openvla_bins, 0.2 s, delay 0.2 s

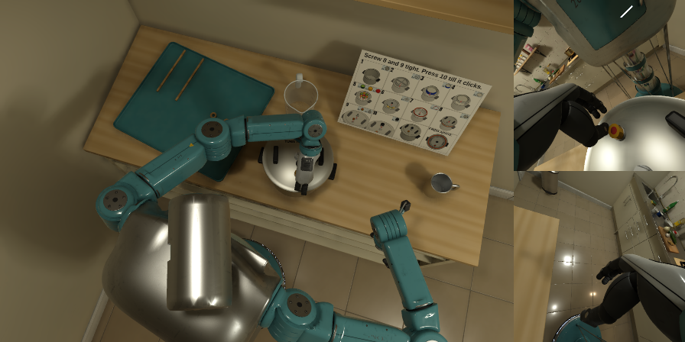R 359 220 1127, -11 4 99, 54 84 2, 66, tips 15 7 124, 21 88 125, 4 88 125. L 142 30 1251, 5 31 95, 10 -95 31, 21, tips 15 -35 120, 25 -71 127, 6 -72 127. Base. Camera 1395, -5 -30 -95

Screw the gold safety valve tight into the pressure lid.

128 128 128 128 128 128 175 128 128 128 128 128 128 128 128 128 128 128 128 128 128 128 132 128 130 128 127 129 127 129 129 127 128 128 128
